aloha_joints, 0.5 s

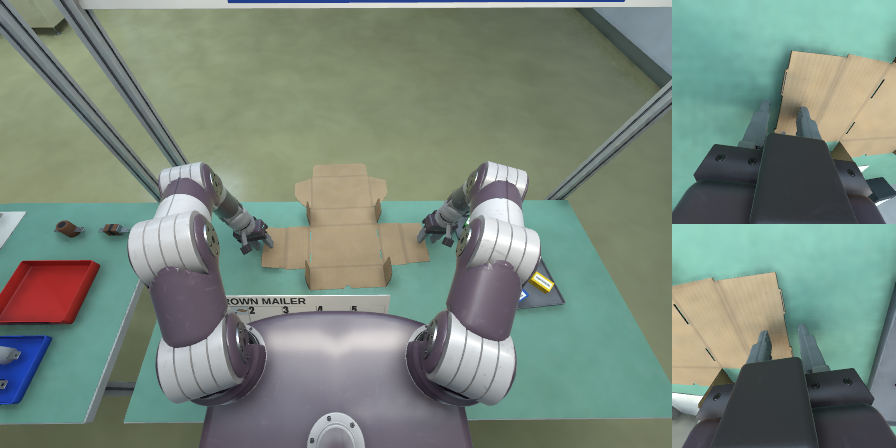R joints 22 68 21 65 18 32 -41, 485 -324 26, -1 17 -98, 6 -98 -17, 40. L joints 16 55 41 63 29 28 -40, 459 253 26, 0 -23 -97, 5 -97 23, 40. Torso joints 883. Base. Head 0 58. Camera 13 -1 884, 53 0 -85, 0 -100 0
[0.287, 0.966, 0.709, 1.103, 0.506, 0.483, -0.705, 0.43, 0.389, 1.186, 0.362, 1.134, 0.308, 0.552, -0.716, 0.43, 0.883, 0.000, 0.000, 0.000, 0.001, 1.013]

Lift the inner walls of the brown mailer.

[0.253, 0.997, 0.712, 1.084, 0.530, 0.465, -0.687, 0.43, 0.361, 1.204, 0.373, 1.128, 0.323, 0.526, -0.704, 0.43, 0.883, 0.000, 0.000, 0.000, 0.001, 1.011]
